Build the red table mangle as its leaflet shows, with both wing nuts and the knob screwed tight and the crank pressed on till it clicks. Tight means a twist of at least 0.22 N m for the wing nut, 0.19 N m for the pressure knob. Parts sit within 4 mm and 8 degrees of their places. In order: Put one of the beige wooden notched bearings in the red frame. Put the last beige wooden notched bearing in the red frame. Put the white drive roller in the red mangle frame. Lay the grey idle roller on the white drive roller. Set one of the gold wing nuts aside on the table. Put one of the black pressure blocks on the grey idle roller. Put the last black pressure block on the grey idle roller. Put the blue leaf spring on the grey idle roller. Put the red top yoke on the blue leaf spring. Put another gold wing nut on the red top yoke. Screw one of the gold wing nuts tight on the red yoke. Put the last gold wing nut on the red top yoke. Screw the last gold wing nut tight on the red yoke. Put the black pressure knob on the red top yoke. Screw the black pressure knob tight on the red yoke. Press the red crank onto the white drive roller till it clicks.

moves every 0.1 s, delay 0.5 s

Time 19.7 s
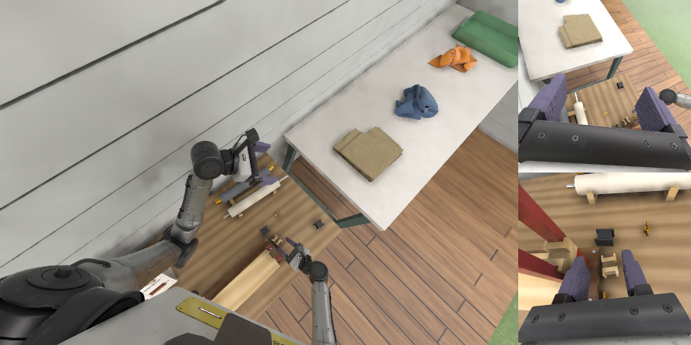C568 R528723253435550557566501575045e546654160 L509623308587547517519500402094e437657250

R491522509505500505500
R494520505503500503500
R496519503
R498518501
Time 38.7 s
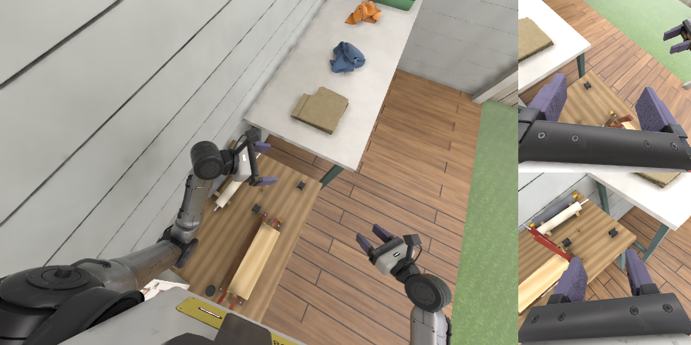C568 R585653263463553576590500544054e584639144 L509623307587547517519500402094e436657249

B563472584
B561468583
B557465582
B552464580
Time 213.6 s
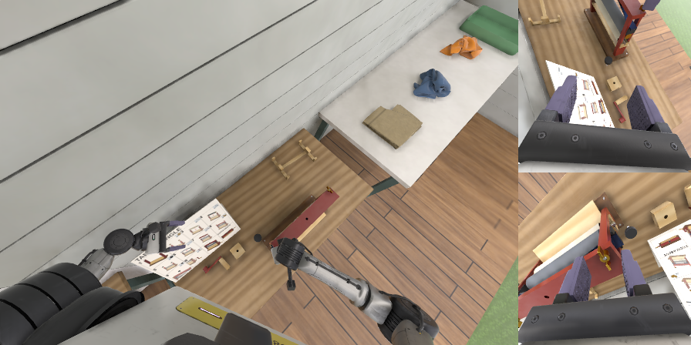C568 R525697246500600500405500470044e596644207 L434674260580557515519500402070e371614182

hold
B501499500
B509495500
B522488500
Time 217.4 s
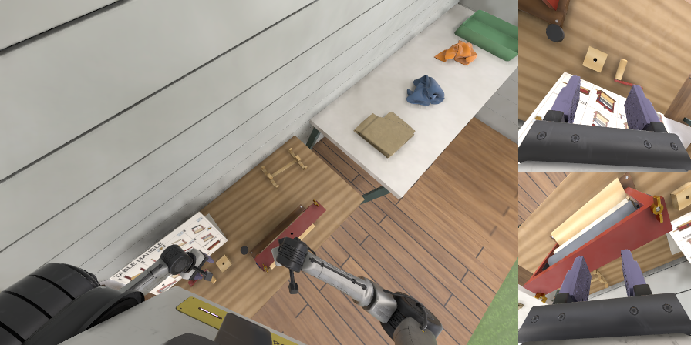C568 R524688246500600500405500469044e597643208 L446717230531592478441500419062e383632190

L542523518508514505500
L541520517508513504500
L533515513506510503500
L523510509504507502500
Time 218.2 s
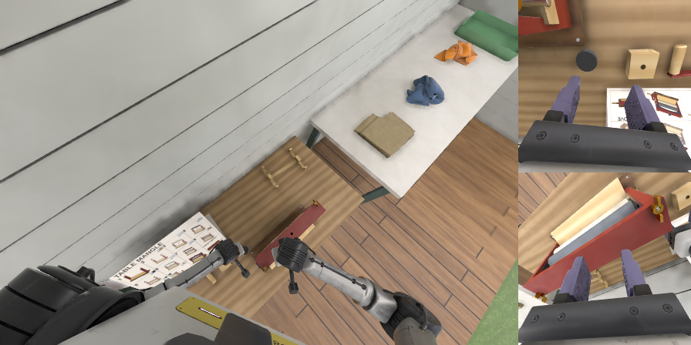C568 R524688246500600500405500469044e596643208 L476738242505600492412500452062e414653205

hold
hold
L499500499
hold
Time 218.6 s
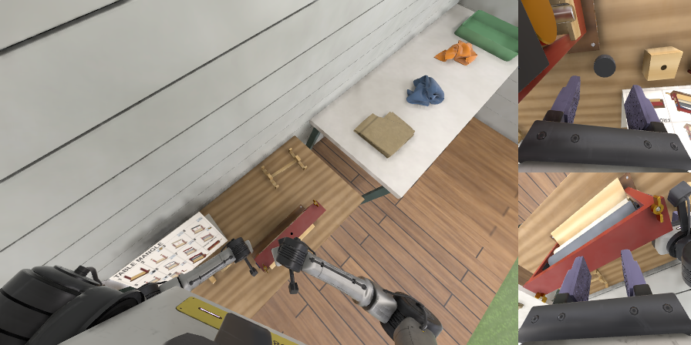C568 R524688246500600500405500469044e596643208 L482741245502600495409500458062e420656209

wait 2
L500509500501500501500
L500519500502500501500
L500527500503500501500
L500530501503500502500
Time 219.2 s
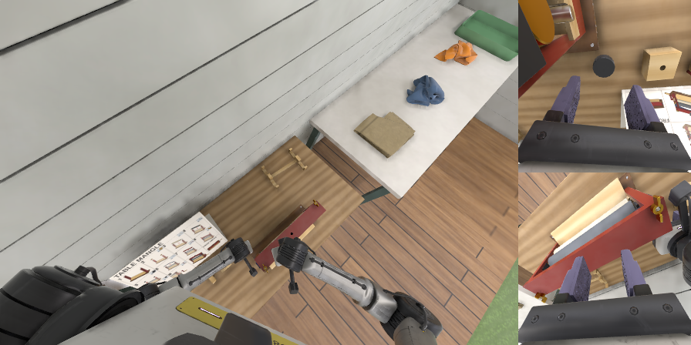C568 R524688246500600500405500469044e597643208 L482741244503600495409500458062e420655208

L500528501503500502500
L501522501
L499518500e508502510
L499517500
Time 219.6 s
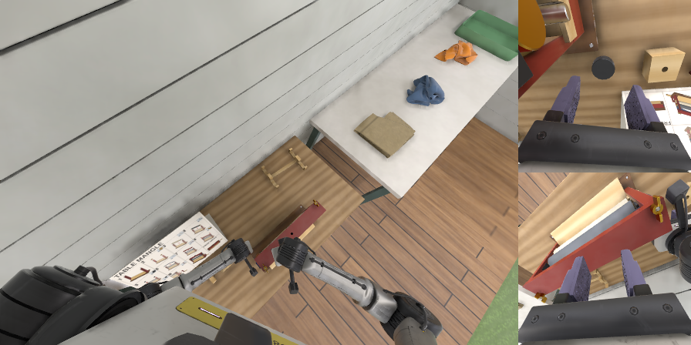C568 R524688246500600500405500469044e597643208 L482744244502600496409500458062e422656209

L500516500
L501514500
L500508500
hold
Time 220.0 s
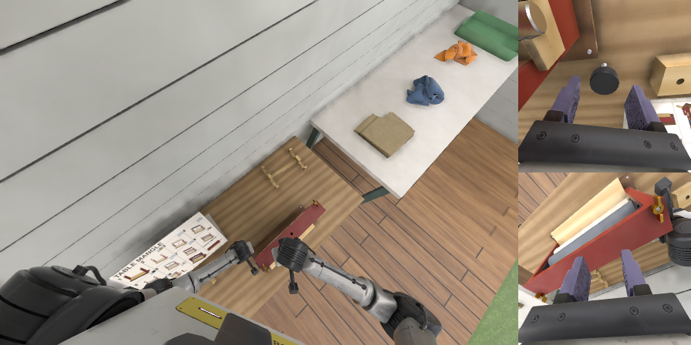C568 R524688246500600500405500469044e596643208 L482756245499600500409499458062e428657213

hold
hold
L500500500500500500460
L500500500500500500460
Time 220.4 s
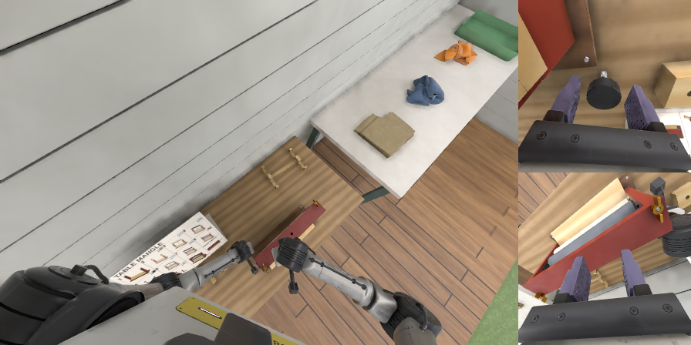C568 R524688246500600500405500469044e596643208 L482763245499600500409499458062e432658217

L500500500500500500460
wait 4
L500500500500500500460
L500500500500500500460
L500500500500500500490
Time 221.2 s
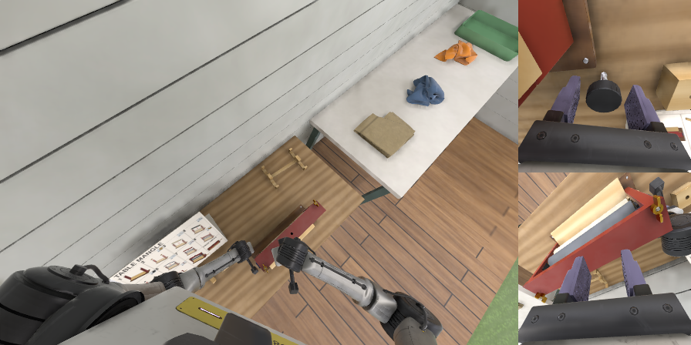C568 R524688246500600500405500469044e597643208 L482763245500600500409500458062e433658217

L500500500500500500490
L500500500500500500490
hold
hold
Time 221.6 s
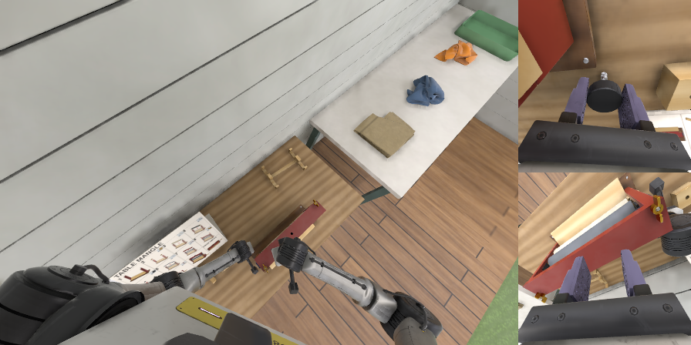C568 R524688246500600500405500469044e597643208 L482763245500600500409500458041e433658217

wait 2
R503499500499504500500 L500489500
R506497500497509499500 L499476500
R510495500495513499500 L493467498499500499500
R512494501494516499500 L486463497497501499500
R514493502494518499500 L480457497495501498500e459491488
R513493502494519499500 L479451498492500497500e457490492
R513493501494519500500 L488448502491500496500e467491497
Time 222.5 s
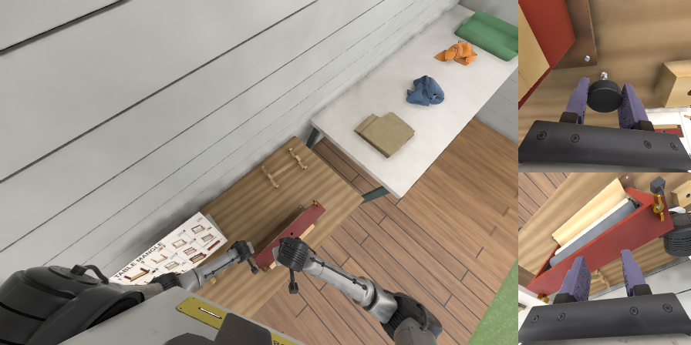C568 R525688247500600499404500473044e597643208 L482760245500600500409500458041e432658216

R513493501494518501500 L502446507491501496500e481495502
R514493501494518501500 L517449512491501496500e497501508
R513493502494519501500 L525452516492501497500e510506513
R513493501494519502500 L532456518493500497500
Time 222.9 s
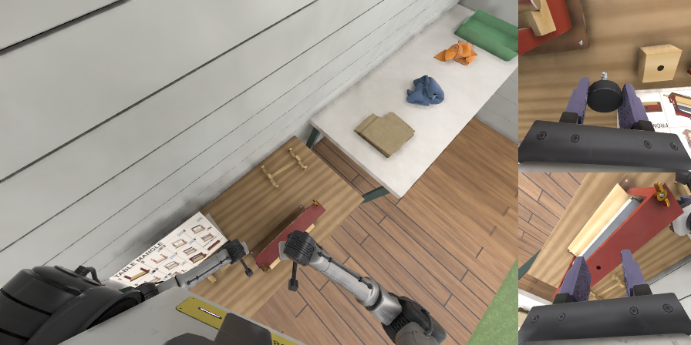C568 R530685247500600490400500496044e597643206 L476744243502600495409500458041e418655209

R514493502494519502500 L537460519493500497500
R513493502494518502500e508495494 L541464521494500497500
R512493502494518503500e515489498 L542466522494501498500
R513493502495519504500e515489496 L544469522495501498500
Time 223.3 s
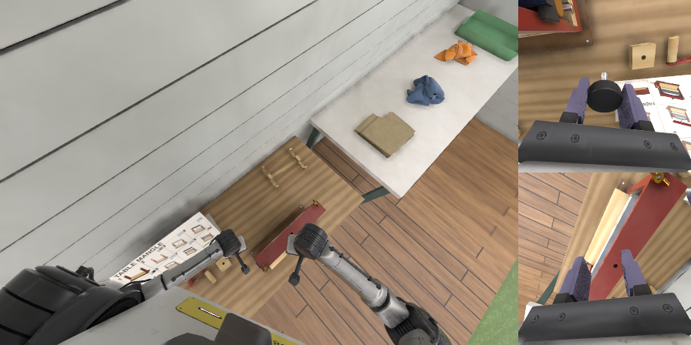C568 R536682248495598482403500524044e599642203 L478722247508598482409500459041e409653209

R513493503495519504500e511493492 L545472522495500498500
R511493502495519504500 L545474522495500498500
R511493502495518504500 L546475523496500498500
R512492503496518505500 L546477523496500498500
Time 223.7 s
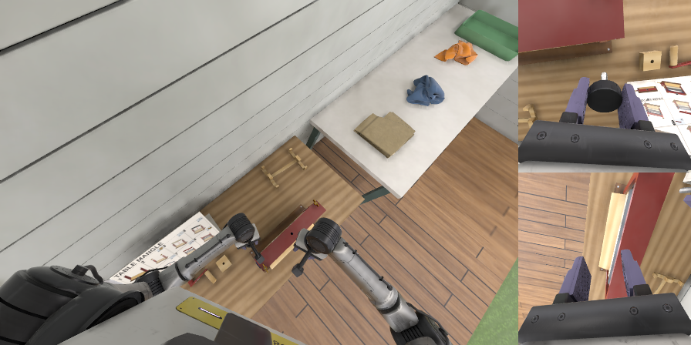C568 R541679248487596476413500549044e601641199 L493706255512596473409500459041e421657217

R512492503497519505500 L543479522497500498500
R512493503497519505500 L535483518498500498500e529492528
R512493503497519506500 L525488512498500499500e515493527
R511493504497518506500 L512494506e506496517
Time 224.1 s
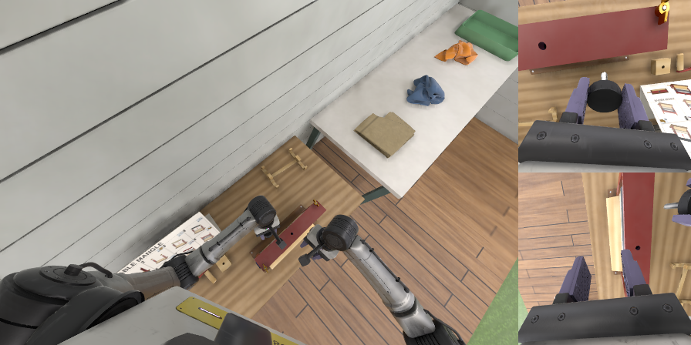C568 R546676249474593474430500571044e606638196 L512694265514593466409499459041e439659228

R512493503498518506500
R512493503498519506500
R512493504498519506500
R512492505499518506500 L500500501
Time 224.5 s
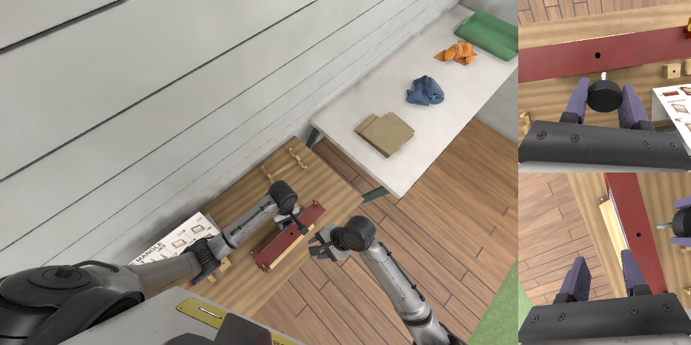C568 R551672251461589478452500587044e609636191 L528686273517591462409500460041e456657240

R513492505500518506500
R513492504500519506500
R513493504500519506500
R513493505501519506500
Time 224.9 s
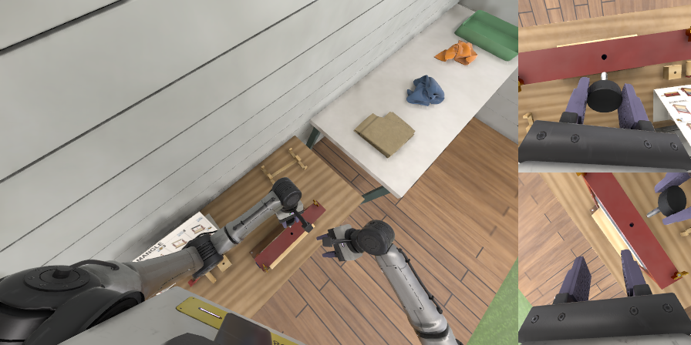C568 R556669252448585488477500597044e611633184 L530685274517591462409500459041e457656244

R513493506502518506500
R513492505502518506500
R513492505502519506500
R514492505502519506500
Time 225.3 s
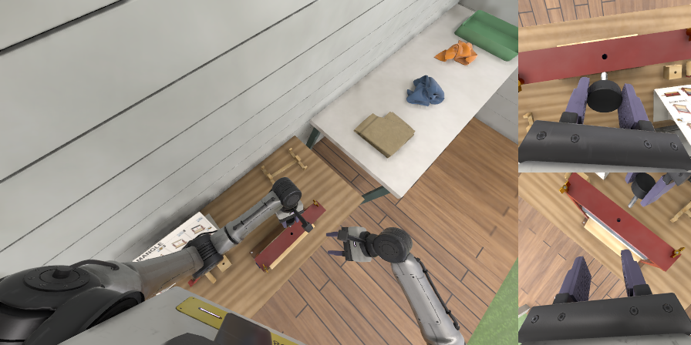C568 R562666254440580502504500600044e613630176 L530685274517591462409500459041e458656244

R514493505503519506500
R514492506503519506500e489502480
R514492505504519505500
R514493505504519505500
